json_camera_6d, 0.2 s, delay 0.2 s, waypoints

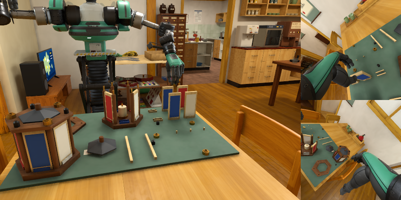R -579 -395 833, 1 94 34, 55 27 -79, 96, tips 15 -12 123, 21 106 124, 4 106 125, -13 107 122, -28 104 102. L 109 -96 991, 0 94 34, -36 -31 88, 31, tips 15 -24 124, 24 -70 125, 6 -70 125, -10 -40 66, -21 -39 60. Base. Camera 468, 0 -94 -34
{"right": {"position": [-0.579, -0.395, 0.833], "rotation": [0.832, -0.200, 0.518, 0.555, 0.275, -0.785], "gripper": 0.096, "thumb": [0.015, -0.012, 0.123], "index": [0.021, 0.106, 0.124], "middle": [0.004, 0.106, 0.125], "ring": [-0.013, 0.107, 0.122], "little": [-0.028, 0.104, 0.102]}, "left": {"position": [0.109, -0.096, 0.991], "rotation": [-0.934, 0.124, -0.335, -0.357, -0.314, 0.880], "gripper": 0.031, "thumb": [0.015, -0.024, 0.124], "index": [0.024, -0.070, 0.125], "middle": [0.006, -0.070, 0.125], "ring": [-0.010, -0.040, 0.066], "little": [-0.021, -0.039, 0.060]}, "base": [0.000, 0.000, 0.000]}

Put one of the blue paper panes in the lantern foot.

{"right": {"position": [-0.580, -0.394, 0.834], "rotation": [0.837, -0.197, 0.511, 0.547, 0.276, -0.790], "gripper": 0.096, "thumb": [0.015, -0.012, 0.123], "index": [0.021, 0.106, 0.124], "middle": [0.004, 0.106, 0.125], "ring": [-0.013, 0.107, 0.122], "little": [-0.028, 0.104, 0.102]}, "left": {"position": [0.127, -0.064, 1.005], "rotation": [-0.973, 0.081, -0.217, -0.231, -0.328, 0.916], "gripper": 0.031, "thumb": [0.015, -0.024, 0.124], "index": [0.024, -0.070, 0.125], "middle": [0.006, -0.070, 0.125], "ring": [-0.010, -0.040, 0.066], "little": [-0.021, -0.039, 0.059]}, "base": [0.000, 0.001, 0.000]}
